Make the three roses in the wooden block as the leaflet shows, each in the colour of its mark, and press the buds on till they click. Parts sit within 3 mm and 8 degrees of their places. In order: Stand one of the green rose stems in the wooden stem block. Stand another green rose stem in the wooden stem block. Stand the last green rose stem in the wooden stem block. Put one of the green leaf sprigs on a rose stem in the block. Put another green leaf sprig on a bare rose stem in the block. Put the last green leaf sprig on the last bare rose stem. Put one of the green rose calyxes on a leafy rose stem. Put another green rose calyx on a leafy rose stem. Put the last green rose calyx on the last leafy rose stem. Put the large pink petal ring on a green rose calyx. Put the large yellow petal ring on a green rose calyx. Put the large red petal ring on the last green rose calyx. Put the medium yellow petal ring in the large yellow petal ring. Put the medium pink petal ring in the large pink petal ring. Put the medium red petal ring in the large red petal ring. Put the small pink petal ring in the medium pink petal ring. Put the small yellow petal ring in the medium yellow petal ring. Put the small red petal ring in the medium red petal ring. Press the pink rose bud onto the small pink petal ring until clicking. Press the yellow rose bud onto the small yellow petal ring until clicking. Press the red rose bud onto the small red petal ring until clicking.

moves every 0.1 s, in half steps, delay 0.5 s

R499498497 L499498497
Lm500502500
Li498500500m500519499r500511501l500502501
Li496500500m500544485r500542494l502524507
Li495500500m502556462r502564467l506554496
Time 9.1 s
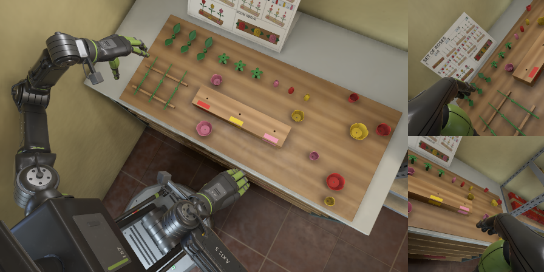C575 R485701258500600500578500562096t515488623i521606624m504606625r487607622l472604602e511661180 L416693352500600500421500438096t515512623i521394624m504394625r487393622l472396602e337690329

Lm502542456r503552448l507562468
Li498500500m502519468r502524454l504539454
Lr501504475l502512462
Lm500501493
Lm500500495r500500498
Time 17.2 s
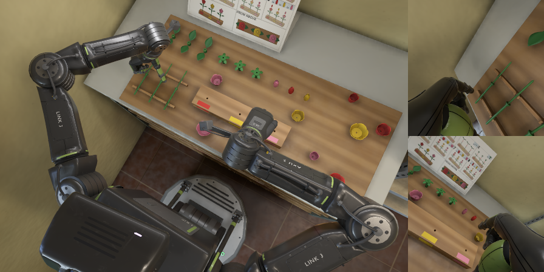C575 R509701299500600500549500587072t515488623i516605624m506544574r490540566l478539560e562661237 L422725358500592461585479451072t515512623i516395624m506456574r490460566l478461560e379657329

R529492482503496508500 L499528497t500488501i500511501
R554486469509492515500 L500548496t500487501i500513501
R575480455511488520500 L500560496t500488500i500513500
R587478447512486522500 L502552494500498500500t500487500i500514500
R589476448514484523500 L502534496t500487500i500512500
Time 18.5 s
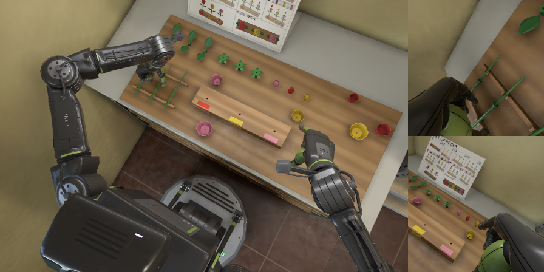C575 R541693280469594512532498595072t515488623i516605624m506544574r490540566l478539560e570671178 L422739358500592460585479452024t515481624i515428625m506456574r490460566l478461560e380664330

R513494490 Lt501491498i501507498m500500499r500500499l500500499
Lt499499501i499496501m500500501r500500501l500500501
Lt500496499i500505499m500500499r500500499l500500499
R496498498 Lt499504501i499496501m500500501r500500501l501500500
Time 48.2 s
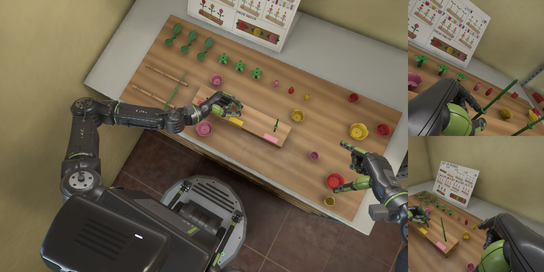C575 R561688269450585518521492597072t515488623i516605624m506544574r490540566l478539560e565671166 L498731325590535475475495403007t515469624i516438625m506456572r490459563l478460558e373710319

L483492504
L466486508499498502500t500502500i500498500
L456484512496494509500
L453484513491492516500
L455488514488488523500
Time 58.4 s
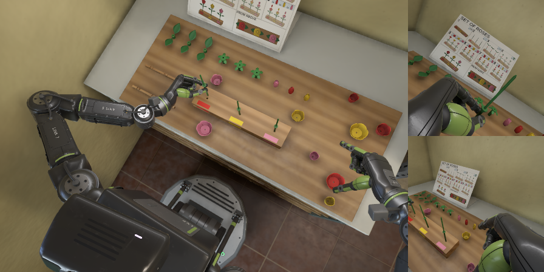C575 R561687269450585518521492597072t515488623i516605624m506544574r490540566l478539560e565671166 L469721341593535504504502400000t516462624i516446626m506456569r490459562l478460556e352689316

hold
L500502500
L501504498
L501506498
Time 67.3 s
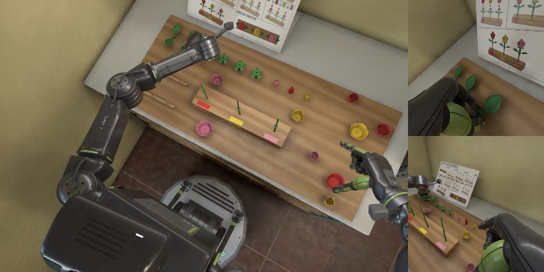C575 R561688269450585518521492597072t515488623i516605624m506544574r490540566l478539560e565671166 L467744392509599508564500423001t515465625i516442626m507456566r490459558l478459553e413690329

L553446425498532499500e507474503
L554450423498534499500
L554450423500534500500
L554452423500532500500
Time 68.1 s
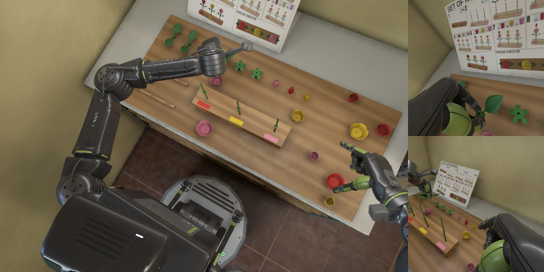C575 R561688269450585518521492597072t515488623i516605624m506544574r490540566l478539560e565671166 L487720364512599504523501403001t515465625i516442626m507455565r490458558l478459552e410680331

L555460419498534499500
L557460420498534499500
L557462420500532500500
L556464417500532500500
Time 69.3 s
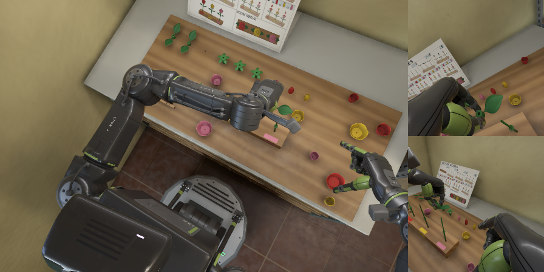C575 R561688269450585518521492597072t515488623i516605624m506544574r490540566l478539560e565671166 L525697311510599494452500412001t515465625i516442626m507455565r490458558l478459552e439667321

hold
hold
L494504500499502497500
L489510500
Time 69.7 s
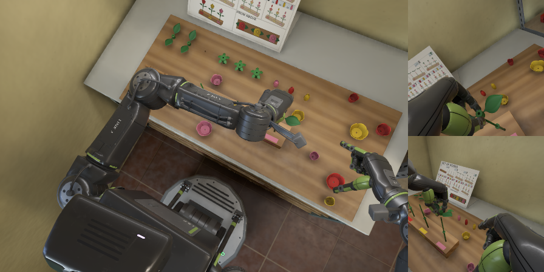C575 R561688269450585518521492597072t515488623i516605624m506544574r490540566l478539560e565671166 L528698308510599494448500415001t515465625i516442626m507455565r490458558l478459552e441668320

L489512500
L494510500
L498508499
L498508499
L496510498
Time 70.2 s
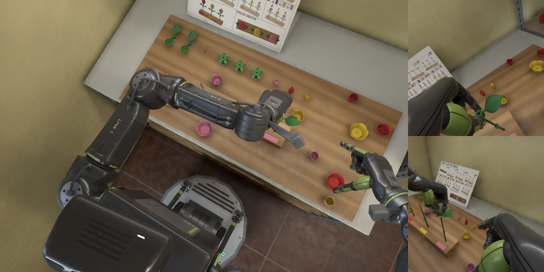C575 R561688269450585518521492597072t515488623i516605624m506544574r490540566l478539560e565671166 L527700308511599494447500415001t515465625i516442626m507455565r490458558l478459552e440669321

L496510500
hold
hold
hold
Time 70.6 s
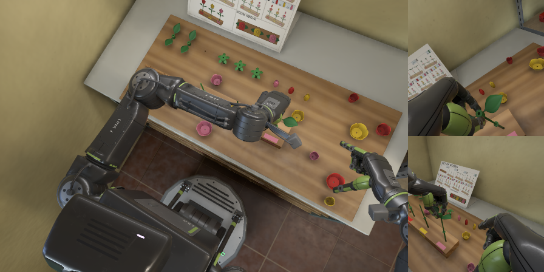C575 R561688269450585518521492597072t515488623i516605624m506544574r490540566l478539560e565671166 L527702308511599494447500415001t515465625i516442626m507455565r490458558l478459552e440671321

hold
L499514497
L499532497
L496544498
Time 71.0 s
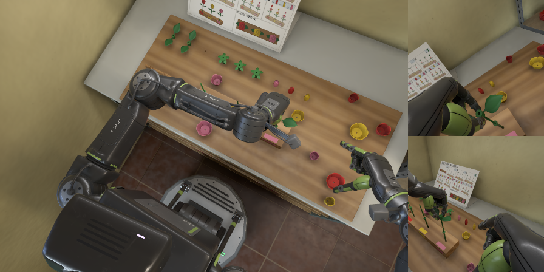C575 R561688269450585518521492597072t515488623i516605624m506544574r490540566l478539560e565671166 L527704308511599494447500415001t515465625i516442626m507455565r490458558l478459552e439672321

L496550498
L497552497e496522500
L499548497
L498536499
L496524498t501493498i501506498
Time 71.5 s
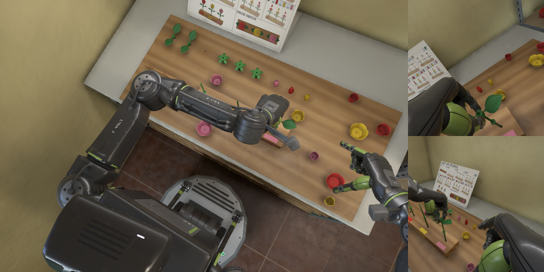C575 R561688269450585518521492597072t515488623i516605624m506544574r490540566l478539560e565671166 L527712308511599494447500415001t515465625i516442626m507455565r490458558l478459552e439676321

L496510500t500498500i500502500
Lt500501500i500499500
Lt500503500i500497500
L498496499t500505499i499495499
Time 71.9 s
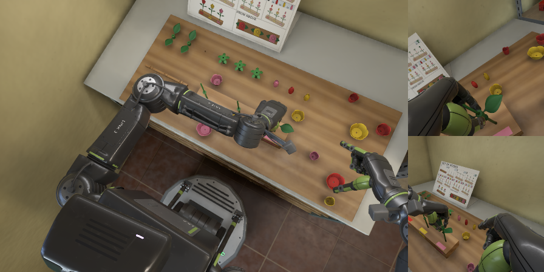C575 R561688269450585518521492597072t515488623i516605624m506544574r490540566l478539560e565671166 L527721307511599494447500415001t515465625i516442626m507455565r490458558l478459552e439681321

Lt500507499i499492499m500500502r500500502l500500502
Lt500505500i499494500m500501506l501502505
Li500497500m500500505r500501506
Lm499499504l500500503
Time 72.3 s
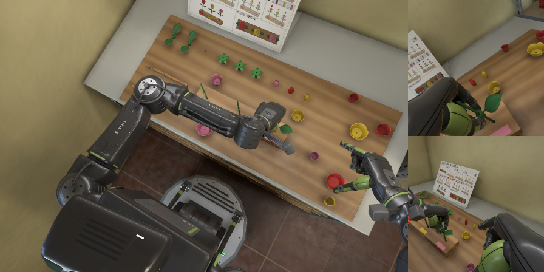C575 R561688269450585518521492597072t515488623i516605624m506544574r490540566l478539560e565671166 L527722307511599494447500415005t515467625i516440626m507455565r490458558l478459552e438682321

Lm499500502r500501505l500500502
Lm500500502r500500502l500500502
Lm500500502r500500502
Lm500500502
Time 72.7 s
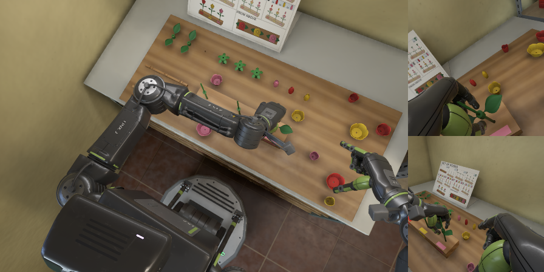C575 R561688269450585518521492597072t515488623i516605624m506544574r490540566l478539560e565671166 L527722307511599494447500415013t514473624i515433625m507456569r490459561l479460556e438682321

L498496499l500501501
L498482499
L496466500t501501500i500498500m500501501
L496450500
L494442504t500501500m500501501
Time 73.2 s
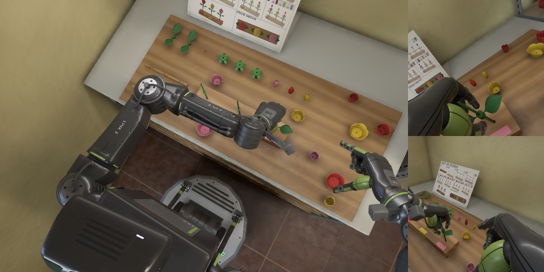C575 R561688269450585518521492597072t515488623i516605624m506544574r490540566l478539560e565671166 L527722307511599494447500415013t515473625i515434625m506455572r490459566l479460559e438682321

L477444523500492500500m500500501
L459454546500484500500
L445462564500478500500e458476523
L438468571500474500500
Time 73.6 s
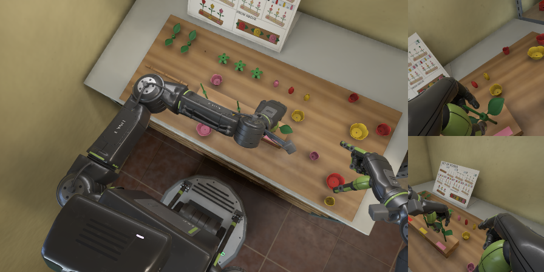C575 R561688269450585518521492597072t515488623i516605624m506544574r490540566l478539560e565671166 L527716308511599494447501415014t515473625i515432625m506456573r490459566l478461560e439679321

L436472575500474500500
L436476575500474500500
L435480577500474500500
L435482579500474500500e448490515
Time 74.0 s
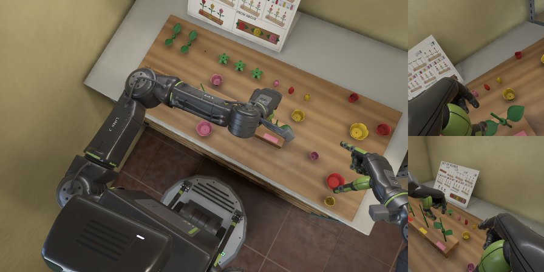C575 R561688269450585518521492597072t515488623i516605624m506544574r490540566l478539560e565671166 L518705319512599495459501409015t515474625i515432625m506456574r490459566l478461560e433673325

L433486578500474500500e452490512
L433488578500474500500e455492509
L433492578499474502500e456496507
L433494576500474500500
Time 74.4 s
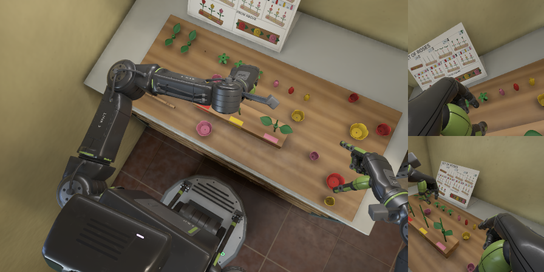C575 R561687269450585518521492597072t515488623i516605624m506544574r490540566l478539560e565671166 L506700334513599497476500403015t515474625i515432625m506456574r490459566l478461560e421672329

L433498576502474501500
L433504578502474501500
L435508579500474500500
L435512577500474500500e471504501
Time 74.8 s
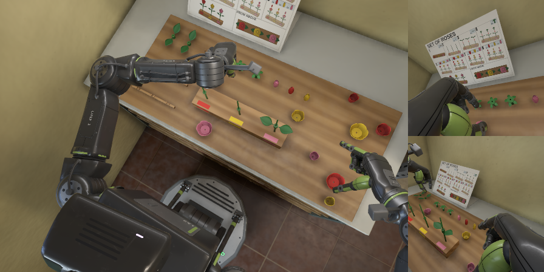C575 R561687269450585518521492597072t515488623i516605624m506544574r490540566l478539560e565671166 L490698354513599499498500400015t515474625i515432625m506456574r490459566l478461560e410670332

L436518575500474500500e472504499
L436526575502474501500e478506500
L438536571502474501500
L441544569500474500500
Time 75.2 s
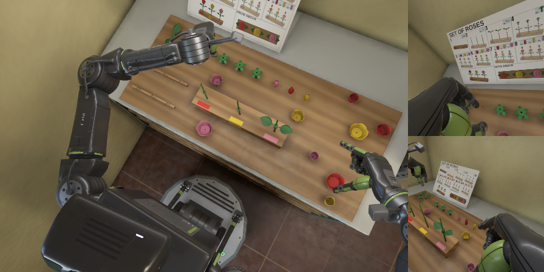C575 R561688269450585518521492597072t515488623i516605624m506544574r490540566l478539560e565671166 L476700372513599502518500402015t515474625i515432625m506456574r490459566l478461560e401671333

L446558562500476500500
L453568554502476501500
L463578543502474501500
L472586532500474500500
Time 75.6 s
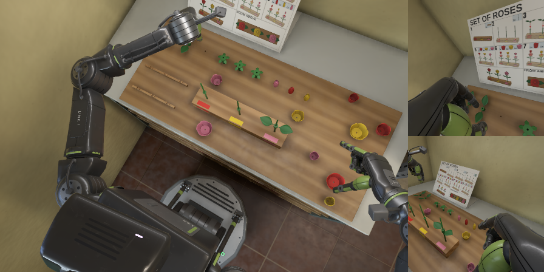C575 R561688269450585518521492597072t515488623i516605624m506544574r490540566l478539560e565670166 L464705386512599504535500406015t515474625i515432625m506456574r490459566l478461560e396673333

L481584520500476500500e524532495
L487574510503480499500e521528496
L492554503503488499500e516520498
L496538500e512516498
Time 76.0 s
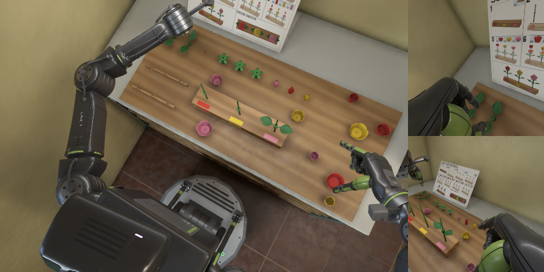C575 R561688269450585518521492597072t515488623i516605624m506544574r490540566l478539560e565670166 L453723400511599506555499416015t515474625i515432625m506456574r490459566l478461560e397679332

L498518499e507510499
L498504499500500500500e505508498
Le504502500
hold
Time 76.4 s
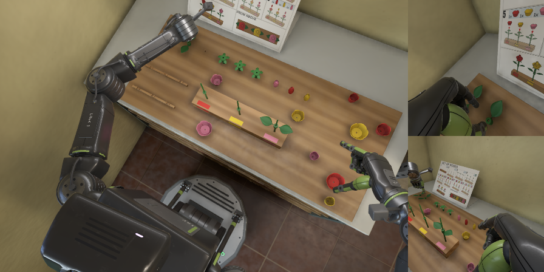C575 R561688269450585518521492597072t515488623i516605624m506544574r490540566l478539560e565671165 L451737402510599508564500424015t515474625i515432625m506456574r490459566l478461560e401686332

hold
hold
hold
L494512498
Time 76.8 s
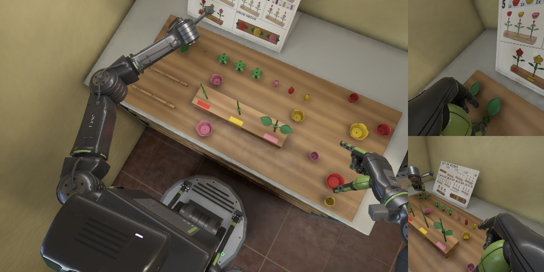C575 R561688269450585518521492597072t515488623i516605624m506544574r490540566l478539560e565671166 L451740402510599508565500424015t515474625i515432625m506456574r490459566l478461560e402687331

L492524499
L492532499500498500500
L494534498
L497530497
L496524498
L498514499
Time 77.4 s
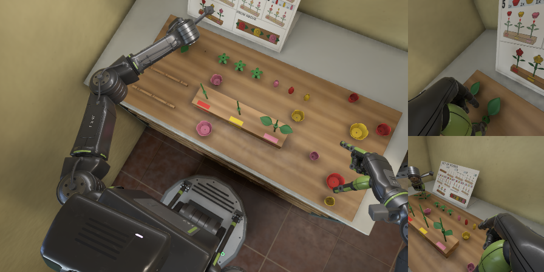C575 R561688269450585518521492597072t515488623i516605624m506544574r490540566l478539560e565671166 L450742402510599508565500424015t515474625i515432625m506456574r490459566l478461560e402688331

hold
hold
Lt501495500i500504500
hold
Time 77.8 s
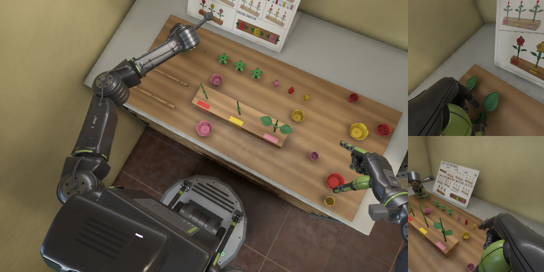C575 R561688269450585518521492597072t515488623i516605624m506544574r490540566l478539560e565671166 L450749402509599508565500424015t515474625i515432625m506456574r490459566l478461560e403692330

Lt501495500i500504500
Lt500495500i500504500
Lt500495500i500504500
Lt500495500i500504500
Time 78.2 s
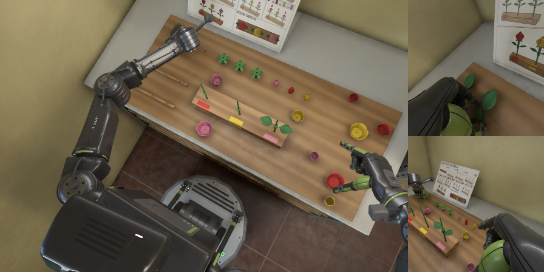C575 R561688269450585518521492597072t515488623i516605624m506544574r490540566l478539560e565671166 L450750402510599508565500424012t515472625i516433625m506456574r490459566l478461560e403692330

Lt500494500i500505500
Lt500494499i500505500
Lt500497499i500501500
Lt501494498i501505498m500500499r500500499l501500499
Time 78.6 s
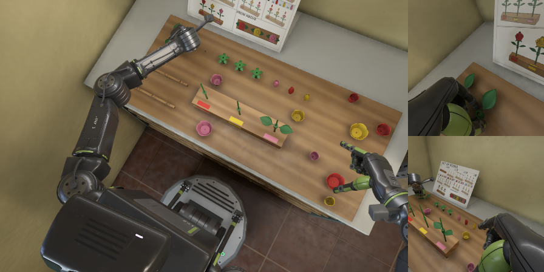C575 R561688269450585518521492597072t515488623i516605624m506544574r490540566l478539560e565671166 L450750402510599508565500424006t515468625i516437625m506456574r490459566l478461560e403692330

Lt501492497i501507497m500500497r500500497l501500497
hold
Lt501491497m500500497r500500497l501500497
Lm500500497r500500497l501500497
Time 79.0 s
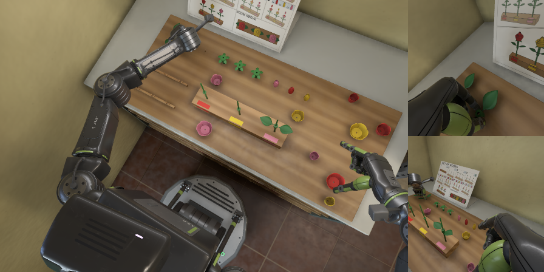C575 R561688269450585518521492597072t515488623i516605624m506544574r490540566l478539560e565671166 L450750402510599508565500424002t515465625i515440626m506456574r490459566l478461560e403692330

Lm500500497
L496496498t501492498m500500497r499500497l500500498
L496482498
L500464494500504500500m500500497r499499498l500499498
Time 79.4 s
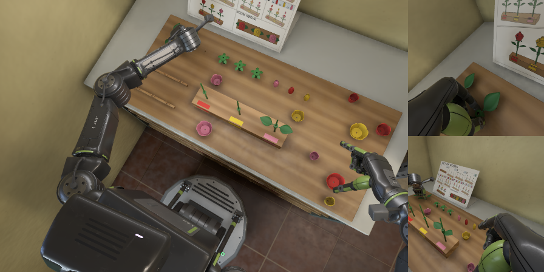C575 R561688269450585518521492597072t515488623i516605624m506544574r490540566l478539560e565671166 L450750402509599508565500424001t515465624i516441625m506456571r491459563l479461557e403692330

L514448476500516500500
L528438453500526500500e465476505
L537438437500532500500i501507498m500500498r500499499l500499499e465472505
L542442431500536500500e472478504
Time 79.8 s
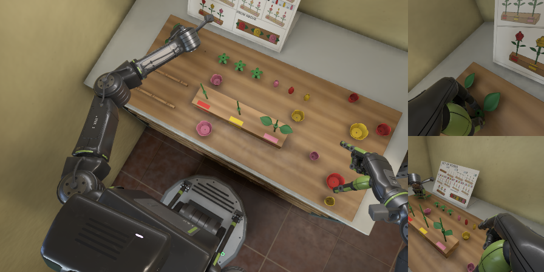C575 R561688269450585518521492597072t515488623i516605624m506544574r490540566l478539560e565671166 L450749402509599508565500424001t515464624i516441625m506456568r490460560l479461554e402691330

L543444427498536499500e480482502
L546444426498536499500e484478502
L547444424498538499500
L548444422498538499500
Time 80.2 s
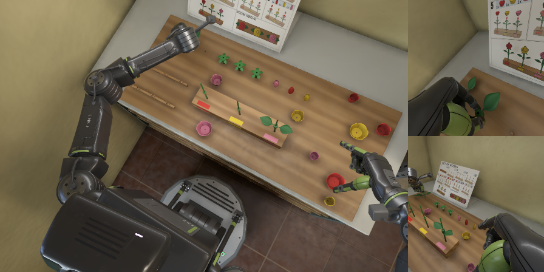C575 R561687269450585518521492597072t515488623i516605624m506544574r490540566l478539560e565670165 L457735391510599506548501412001t515464624i516441625m507456565r490459558l479460553e395686331

L548446422498538499500
L549448423498538499500
L549448423500538500500e518476503
L548450421500536500500e523476503
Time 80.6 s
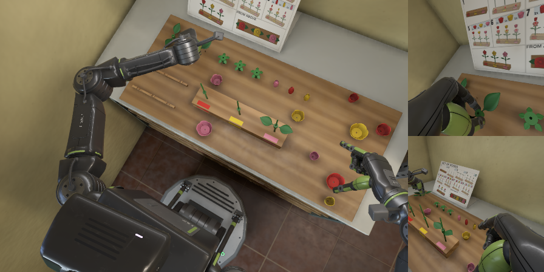C575 R561688269450585518521492597072t515488623i516605624m506544574r490540566l478539560e565671166 L466724377512599504525501403001t515464624i516441625m507456565r490458558l478459552e392682332

L548452421498536499500e527478503
Re500500500 L548452422498538499500e530478502
L548452422500536500500e537478500
L547454424500536500500e541480500
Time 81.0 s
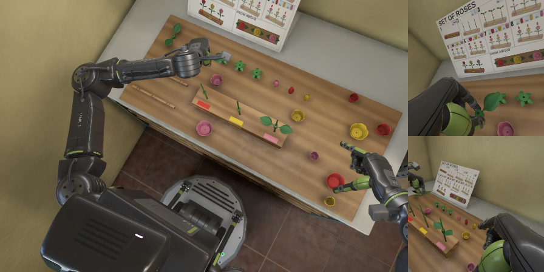C575 R561687269450585518521492597072t515488623i516605624m506544574r490540566l478539560e565671166 L477713359512599500496501400001t515464624i516441625m507456565r490458558l478459552e394678332

L543466427498534499500e536484498
L538472436498530499500
L525490456500520500500
L512506477
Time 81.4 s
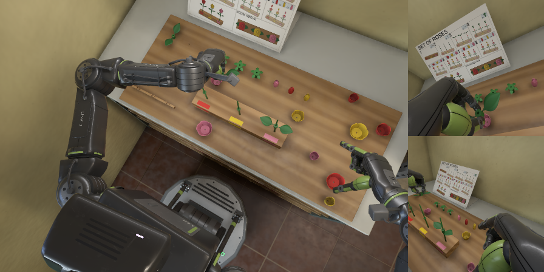C575 R561687269450585518521492597072t515488623i516605624m506544574r490540566l478539560e565670166 L488702342512599497468501405001t515464624i516441625m507456565r490458558l478459552e401672333

L502508490498504499500
hold
hold
hold
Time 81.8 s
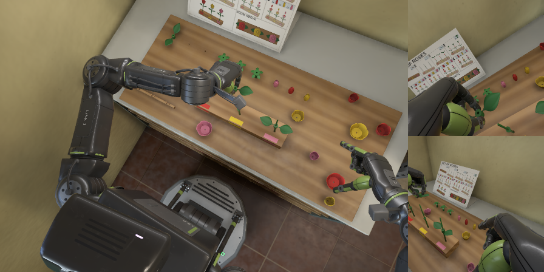C575 R561688269450585518521492597072t515488623i516605624m506544574r490540566l478539560e565670166 L497698328510599494448500415001t515464624i516441625m507456565r490458558l478459552e408670332

hold
L498498506500498500500
L497498507
L498498506
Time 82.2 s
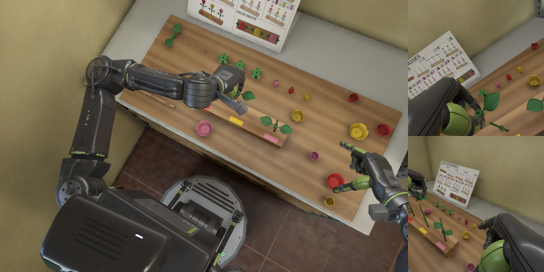C575 R561688269450585518521492597072t515488623i516605624m506544574r490540566l478539560e565670166 L498698327510599493447500415001t515464624i516441625m507456565r490458558l478459552e409671332

hold
hold
L496496498
hold
hold
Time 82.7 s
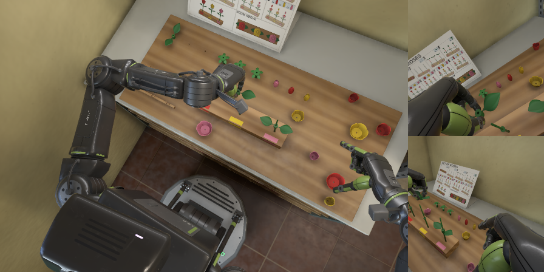C575 R561688269450585518521492597072t515488623i516605624m506544574r490540566l478539560e565670166 L498698328510599493448500415001t515464624i516441625m507456565r490458558l478459552e408671332

hold
L497502492501502498500
L494504482501506498500
L494506478503510499500
L495506476503512499500
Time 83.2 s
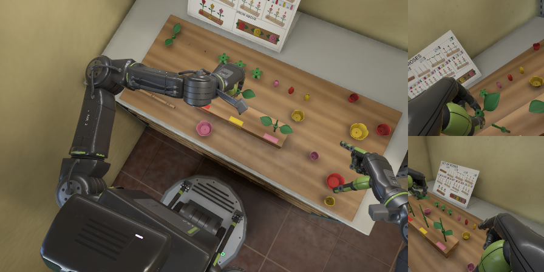C575 R561688269450585518521492597072t515488623i516605624m506544574r490540566l478539560e565670166 L498698328510599493448500415001t515464624i516441625m507456565r490458558l478459552e408671332

L494508482
L497508492
L497508497500502500500
L497508497
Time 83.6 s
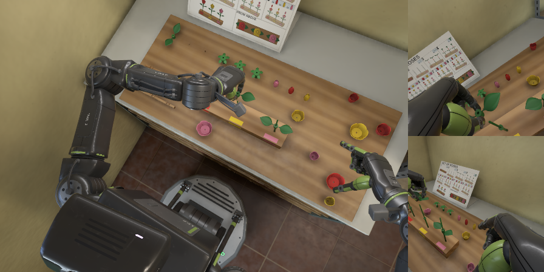C575 R561688269450585518521492597072t515488623i516605624m506544574r490540566l478539560e565670166 L497700324511599494443501418001t515464624i516441625m507456565r490458558l478459552e408671332

L496510498
L498510499
Lt502493498r500499499
hold
